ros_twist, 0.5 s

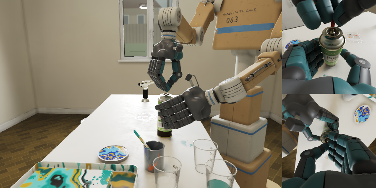R 642 -52 225, 6 -2 -100, 91 -42 6, 0, tips 0 -12 180, 43 8 182, 14 8 182, -14 8 182, -43 8 182. L 648 -27 105, 33 -82 -47, -93 -37 0, 59, tips 0 52 180, 43 -32 183, 14 -33 183, -14 -32 183, -43 -32 183. Camera 1227 492 365, -62 -75 -22, -77 64 -1

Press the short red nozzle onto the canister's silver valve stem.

right_twist: {linear: {x: -0.002, y: 0.000, z: -0.008}, angular: {x: 0.05, y: -0.04, z: -0.01}}
right_gripper: {position: 0.000}
right_thumb: {thumb_x: 0.000, thumb_y: 0.000, thumb_z: 0.000}
right_index: {index_x: 0.000, index_y: 0.000, index_z: 0.000}
right_middle: {middle_x: 0.000, middle_y: 0.000, middle_z: 0.000}
right_ring: {ring_x: 0.000, ring_y: 0.000, ring_z: 0.000}
right_little: {little_x: 0.000, little_y: 0.000, little_z: 0.000}
left_twist: {linear: {x: 0.000, y: 0.000, z: 0.000}, angular: {x: 0.00, y: 0.00, z: 0.00}}
left_gripper: {position: 0.044}
left_thumb: {thumb_x: 0.000, thumb_y: 0.000, thumb_z: 0.000}
left_index: {index_x: 0.000, index_y: 0.000, index_z: 0.000}
left_middle: {middle_x: 0.000, middle_y: 0.000, middle_z: 0.000}
left_ring: {ring_x: 0.000, ring_y: 0.000, ring_z: 0.000}
left_little: {little_x: 0.000, little_y: 0.000, little_z: 0.000}
